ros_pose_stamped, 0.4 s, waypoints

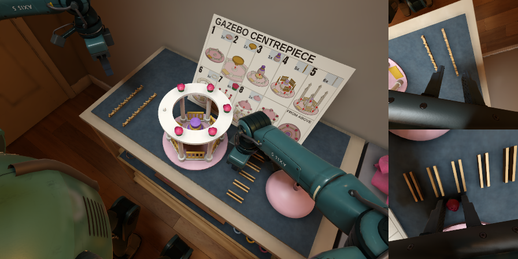R 466 -174 24, 1 0 -100, -100 -1 -1, 31. L 436 306 180, 0 -1 -100, 50 87 -1, 34. Base. Camera 168 -213 647, 43 30 -85, 57 -82 0
right_pose: {position: {x: 0.4658, y: -0.1744, z: 0.0244}, orientation: {x: -0.710, y: 0.705, z: -0.002, w: 0.004}}
right_gripper: {position: 0.0305}
left_pose: {position: {x: 0.4364, y: 0.3059, z: 0.1799}, orientation: {x: 0.258, y: 0.966, z: -0.004, w: 0.002}}
left_gripper: {position: 0.0337}
base: {forward: 0.0000, left: 0.0000, turn_left: 0.000}

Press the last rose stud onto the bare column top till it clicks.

right_pose: {position: {x: 0.4659, y: -0.1750, z: 0.0299}, orientation: {x: -0.710, y: 0.705, z: -0.002, w: 0.004}}
right_gripper: {position: 0.0165}
left_pose: {position: {x: 0.4367, y: 0.3055, z: 0.1800}, orientation: {x: 0.262, y: 0.965, z: -0.003, w: 0.004}}
base: {forward: -0.0004, left: 0.0001, turn_left: 0.000}
